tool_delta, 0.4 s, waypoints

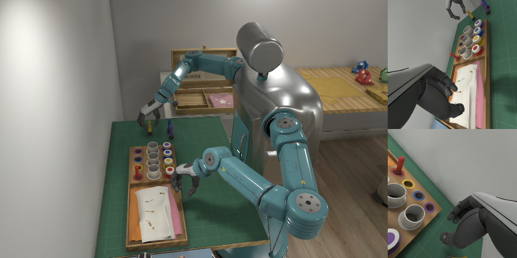R -174 806 1125, 0 100 -1, -96 0 -29, 31, tips 15 25 124, 21 69 125, 4 73 125. L -2 769 693, -10 98 -14, 81 0 -59, 30, tips 15 -24 124, 21 -69 125, 4 -69 125. Base. Camera 1696, 2 59 81, 100 -4 0

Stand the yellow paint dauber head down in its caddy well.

R415491502501499497502t500498500i500502500m500498500 L500500500500500500499t500500500i500500500m500500500 B500500500
